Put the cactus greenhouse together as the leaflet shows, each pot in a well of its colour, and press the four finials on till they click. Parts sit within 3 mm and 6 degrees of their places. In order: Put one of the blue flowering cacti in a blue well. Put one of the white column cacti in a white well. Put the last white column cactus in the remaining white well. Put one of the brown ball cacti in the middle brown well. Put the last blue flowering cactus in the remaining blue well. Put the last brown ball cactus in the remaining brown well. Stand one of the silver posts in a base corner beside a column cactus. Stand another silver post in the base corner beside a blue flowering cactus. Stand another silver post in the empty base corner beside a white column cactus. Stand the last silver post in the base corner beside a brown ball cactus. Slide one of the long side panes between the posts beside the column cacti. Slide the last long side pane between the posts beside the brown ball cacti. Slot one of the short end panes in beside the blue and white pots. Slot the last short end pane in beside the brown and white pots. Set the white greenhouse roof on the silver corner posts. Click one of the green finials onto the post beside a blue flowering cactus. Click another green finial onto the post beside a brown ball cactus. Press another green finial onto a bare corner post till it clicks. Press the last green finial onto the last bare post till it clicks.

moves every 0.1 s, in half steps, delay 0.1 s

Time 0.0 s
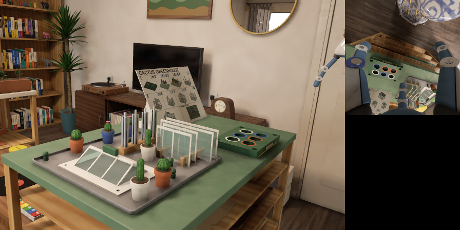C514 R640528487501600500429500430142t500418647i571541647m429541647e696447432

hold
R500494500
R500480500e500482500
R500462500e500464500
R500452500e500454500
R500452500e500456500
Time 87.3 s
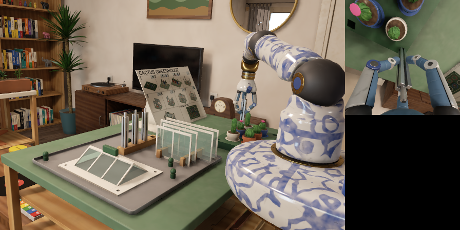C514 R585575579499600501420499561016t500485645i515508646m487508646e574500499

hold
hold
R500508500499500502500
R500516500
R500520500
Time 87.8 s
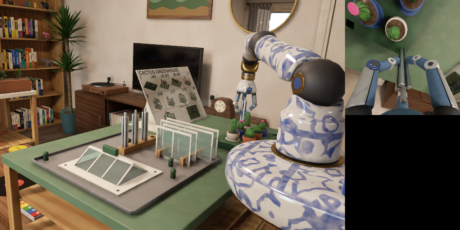C514 R585577579498600500420498561016t500485645i515509646m487508646e574501499

R500518500
R500510500
hold
R500500500i484494492m517494491
hold
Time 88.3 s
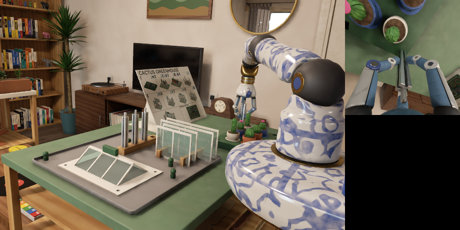C514 R585580579498600500420498561016t500485645i515509646m487508646e574502499

Rt500507497i488495495m513495494
Rt500502499i496498498m504498498
R500498500t500499500i500500499m499500500
Rt500499500i501501500m499500500
Rt500498500i501501500m499501500
Rt500498500i501501500m498501500
Rt500497500i502502500m497502500
Ri502501500
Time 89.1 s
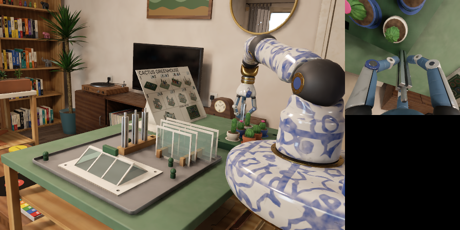C514 R585579579498600500420498561022t500482646i518510646m484509646e574502499

R500486500t500496500i503502500m496502500
R500460500t500496500i502501500m497502500
R501436498
R501418498503500499500t500498500
R490416494t500498501
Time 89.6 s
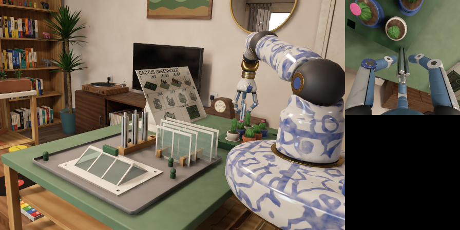C514 R585570579498600501421498561031t500477646i520512646m480512646e574496498

R469428482t500499501e469452482
R444450468m499500500e443446470
R419476456
R403492447498500499500
R398498444
